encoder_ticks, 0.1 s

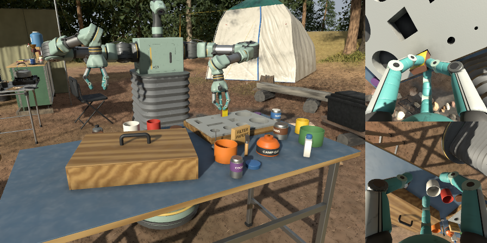R joints 107 83 -85 132 -122 132 94, 303 -384 239, 0 0 -100, 0 100 0, 60, tips 0 -38 146, 33 19 147, -33 19 147. L joints 92 51 -105 131 -138 97 -34, 409 232 83, 17 6 -98, 6 -100 -5, 8, tips 0 8 144, 13 -5 145, -13 -5 145. Torso joints 351. Base. Camera 1595 -468 462, -88 35 -32, 37 93 -2
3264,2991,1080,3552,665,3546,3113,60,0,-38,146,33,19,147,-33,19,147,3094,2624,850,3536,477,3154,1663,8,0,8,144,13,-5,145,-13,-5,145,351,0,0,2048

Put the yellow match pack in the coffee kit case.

3264,2991,1080,3553,665,3546,3113,60,0,-38,146,33,19,146,-33,19,146,3094,2558,837,3421,572,3182,1579,0,0,2,141,-4,0,137,4,-1,136,351,0,0,2048
